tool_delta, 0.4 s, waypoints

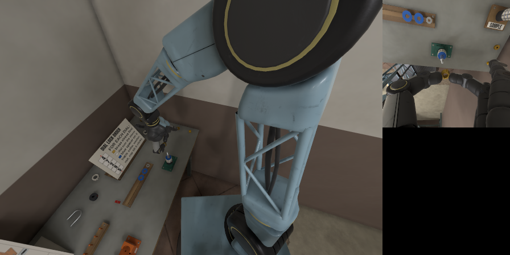R -138 614 411, 12 99 6, 22 -8 97, 12, tips 0 -20 158, 30 101 174, 0 15 160, -30 102 174. Base. Camera 820, 0 76 65, 100 0 0

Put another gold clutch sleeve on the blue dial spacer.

R493489545499501484488t500504498i500500500m500492496r500506495 B500500500
